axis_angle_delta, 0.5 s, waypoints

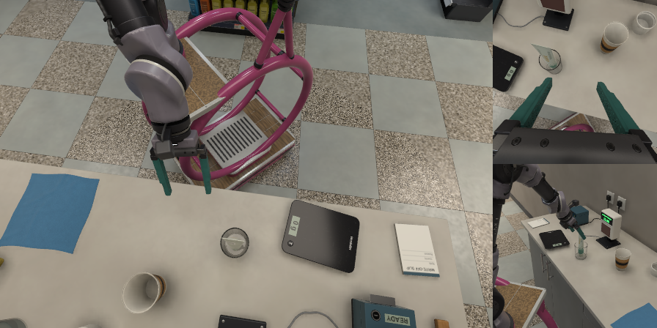R 407 457 255, 28 46 -84, 81 -58 -4, 80. Camera 395 655 762, -24 -30 -92, -80 60 1

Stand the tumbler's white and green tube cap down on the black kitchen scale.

position: -5.4 10.8 -3.2; rotation: -0.36 0.08 -0.93 13.6
